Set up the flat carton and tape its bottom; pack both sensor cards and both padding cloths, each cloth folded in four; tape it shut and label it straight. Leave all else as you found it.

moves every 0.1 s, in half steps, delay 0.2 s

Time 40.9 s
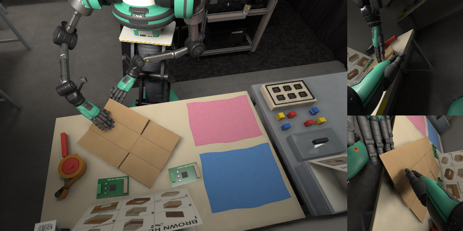C559 R398721375478597491594518470028t556604574i526643598m503652604r482645597l460621588e360665463 L429726419489599490565515574028t556396574i527356597m505349606r484362603l461379588e529685473

Lm499496495r496483479e525492434
Ri503497503m512483514 L498488490m499495494r496483478e522488435
R497532513 L499488489m499495493r496482478e518486436
R497530513m512483514l500499501 L499492489m499495493r496482477e513488458
R499526513i503497503m513483513l500502497 L499498489m499495492r495481476e507494482
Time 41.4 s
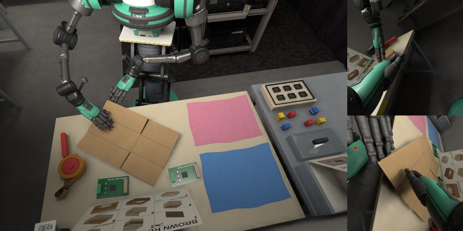C559 R398721375477597490593519469028t556604574i527642598m503651604r482645597l460621588e360665463 L428726419489599489566515574028t556396574i527356597m504350607r484362602l461379588e534684458

R499524513i503498502 L499500489m499495492
R499522513m513484512 L501502490m500495492
R499520513m514486511 L499502489m501497496
R499520513i503500500 L501504487490496505500m501499498r493486479
L502506489488492508500r492487480
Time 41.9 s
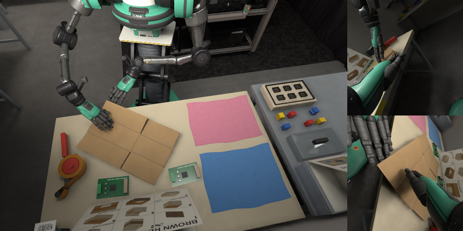C559 R398721375476597491593521469027t556604574i527641599m503650605r482645597l461621588e360665462 L428728419488599489566516573030t556396574i527356597m504347603r485357598l461379588e535682453

Rm515486510 L502506489486490507500
Ri503500499m515487510 L502506489486492507500r491487480
Ri503500499 L502504486485492508500m500497497r490487480
Ri503500500m516488510 L503504484486490509500r489488480
Ri502499502 L502502483488490508500m500497496r489489482
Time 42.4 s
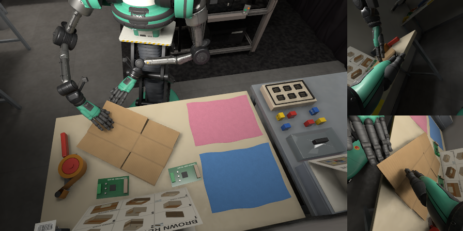C559 R398721375474596492592522469028t556604574i527643597m503652603r482645597l461621588e361664462 L428730418485597481562524574029t556396574i527356597m505349605r486355596l461379588e535683456

Ri502499502 L502502483488490508500m500498497r489490482
Rm516486512 L502502483488490508500m500500499r490491483
L502502483488490508500r491491483
L502500483486492507500m499500500
L502500483486492507500r493492486
